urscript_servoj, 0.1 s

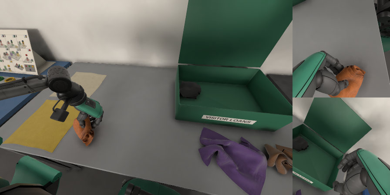R joints 91 80 -43 120 87 -89 30, 444 -301 370, 9 1 -100, 98 16 9, 32, tips 15 23 124, 21 70 126, 4 70 125, -12 71 122, -27 73 109. L joints 92 103 -94 140 84 -78 -16, 266 339 80, -32 44 -84, -49 68 54, 9, tips 16 -32 125, 22 -57 125, 4 -56 125, -13 -52 122, -28 -52 109. Torso joints 229. Base. Head 19 40. Camera 141 28 479, 62 25 -74, 32 -95 -5
servoj([1.5840, 1.3979, -0.7450, 2.0939, 1.5259, -1.5497, 0.5188]) # right
rq_move(171) # right
set_thumb([0.015, 0.023, 0.124]) # right
set_index([0.021, 0.070, 0.126]) # right
set_middle([0.004, 0.070, 0.125]) # right
set_ring([-0.012, 0.071, 0.122]) # right
set_little([-0.027, 0.073, 0.109]) # right
servoj([1.5986, 1.7892, -1.6418, 2.4520, 1.4676, -1.3630, -0.2793]) # left
rq_move(230) # left
set_thumb([0.016, -0.032, 0.125]) # left
set_index([0.022, -0.057, 0.125]) # left
set_middle([0.004, -0.056, 0.125]) # left
set_ring([-0.013, -0.052, 0.122]) # left
set_little([-0.028, -0.052, 0.109]) # left
set_torso([0.229])
set_base([0.000, 0.000, 0.0000])
set_head([0.3309, 0.7003])

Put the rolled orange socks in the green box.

rq_move(172) # right
set_index([0.021, 0.069, 0.126]) # right
servoj([1.6626, 1.7670, -1.5283, 2.4509, 1.6050, -1.4718, -0.2983]) # left
rq_move(255) # left
set_thumb([0.018, -0.055, 0.117]) # left
set_index([0.021, -0.047, 0.121]) # left
set_middle([0.005, -0.050, 0.122]) # left
set_ring([-0.013, -0.051, 0.122]) # left
set_base([0.000, 0.000, 0.0001])
